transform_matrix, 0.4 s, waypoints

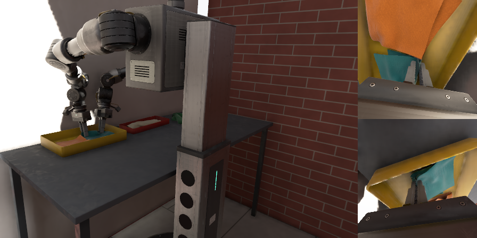R 543 -4 28, -18 30 -94, -98 5 20, 3. L 551 89 29, -17 -6 -98, 99 -4 -16, 11. Base. Camera -575 786 448, 58 -78 -25, -79 -61 4
right matrix: -0.106 -0.978 -0.177 0.543 -0.953 0.050 0.297 -0.004 -0.282 0.201 -0.938 0.028; gripper: 0.003
left matrix: 0.034 0.985 -0.167 0.551 0.997 -0.045 -0.061 0.089 -0.068 -0.165 -0.984 0.029; gripper: 0.011
base: 0.000 0.000 0.000

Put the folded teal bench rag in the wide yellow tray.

right matrix: -0.107 -0.978 -0.178 0.543 -0.953 0.050 0.297 -0.004 -0.282 0.202 -0.938 0.028; gripper: 0.000
left matrix: 0.042 0.997 -0.061 0.557 0.997 -0.046 -0.066 0.093 -0.069 -0.058 -0.996 0.071; gripper: 0.016
base: 0.000 0.000 0.001
